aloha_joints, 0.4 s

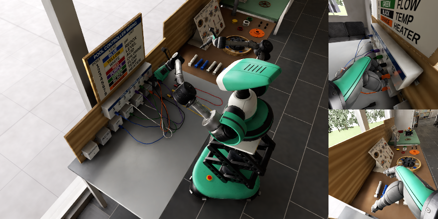R joints 149 86 -111 133 -128 103 -42, 494 -399 264, 70 1 -71, 0 -100 0, 96, tips 15 -12 123, 21 106 124, 4 106 125, -13 107 122, -28 104 102. L joints 134 3 -116 73 -101 96 -17, 659 43 212, 62 -2 -78, -3 -100 0, 1, tips 15 -36 123, 16 -60 124, 7 -45 63, -10 -43 56, -22 -42 51. Torso joints 159. Base. Camera -14 975 1353, 32 -52 -79, -85 -52 0
[2.337, 0.053, -2.031, 1.280, -1.770, 1.679, -0.295, 0.02, 0.015, -0.036, 0.123, 0.016, -0.060, 0.124, 0.007, -0.045, 0.063, -0.010, -0.043, 0.056, -0.022, -0.042, 0.051, 2.604, 1.508, -1.939, 2.313, -2.239, 1.795, -0.727, 1.00, 0.015, -0.012, 0.123, 0.021, 0.106, 0.124, 0.004, 0.106, 0.125, -0.013, 0.107, 0.122, -0.028, 0.104, 0.102, 0.159, 0.000, 0.000, 0.000]

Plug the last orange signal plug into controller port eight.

[2.310, -0.004, -2.038, 1.179, -1.755, 1.716, -0.298, 0.00, 0.017, -0.047, 0.119, 0.018, -0.048, 0.120, 0.007, -0.045, 0.063, -0.011, -0.043, 0.056, -0.022, -0.042, 0.051, 2.602, 1.506, -1.941, 2.308, -2.239, 1.791, -0.727, 1.00, 0.015, -0.012, 0.123, 0.021, 0.106, 0.124, 0.004, 0.106, 0.125, -0.013, 0.107, 0.122, -0.028, 0.104, 0.102, 0.159, 0.000, 0.000, 0.000]
